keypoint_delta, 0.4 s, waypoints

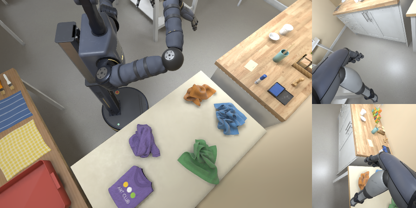R 171 620 743, 0 100 0, 99 0 13, 96, tips 15 -12 123, 21 106 124, 4 106 125, -13 107 122, -28 104 102. L -66 723 1071, 0 100 0, -99 0 -13, 96, tips 15 12 123, 21 -106 124, 4 -106 125, -13 -107 122, -28 -104 102. Base. Camera 1839, 2 92 38, 100 -2 0

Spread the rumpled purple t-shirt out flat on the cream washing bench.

R500500500 L500500499 B500500357
